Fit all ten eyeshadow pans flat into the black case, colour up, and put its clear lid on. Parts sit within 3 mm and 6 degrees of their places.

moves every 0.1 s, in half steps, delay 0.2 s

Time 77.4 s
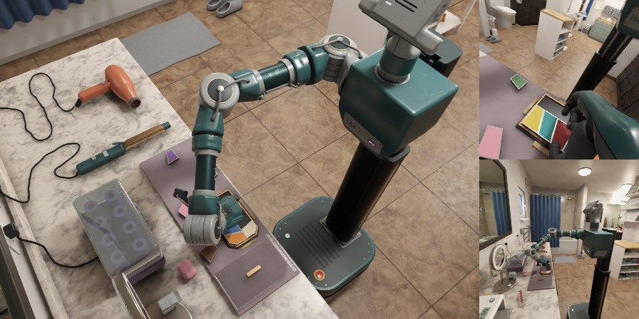C555 R483751380481595523573498568029t516517607i516577607m507544574r490540565l478539559e487677423

R423510529497484499500i500501500
R451516520497488499500
R478518510
R494512502501498502500
hold
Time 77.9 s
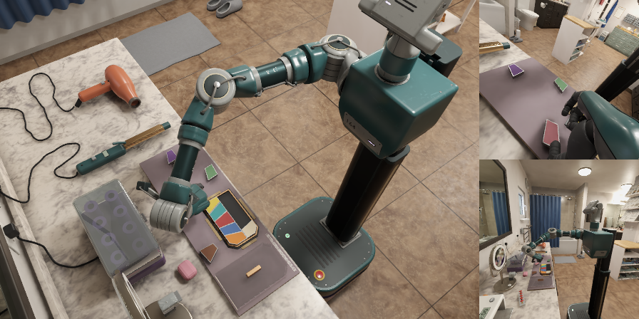C555 R461754388480596517562499578029t516517607i516577608m507544574r490540566l479539559e485678427

hold
hold
R506510501
R506522501
R506526501501498502500
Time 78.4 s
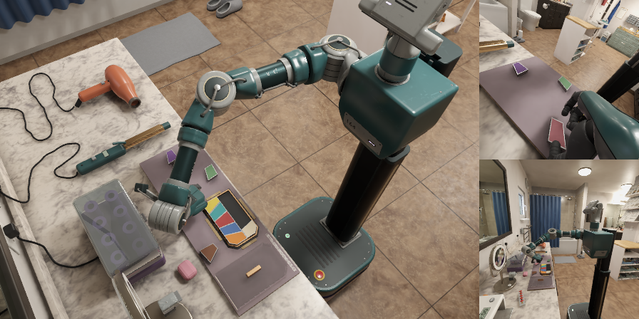C555 R460755388479596517561499579028t516517607i516577608m507544574r490540566l479539559e485679426

R503518501
R503508498
hold
hold
Rt500503500i500497500
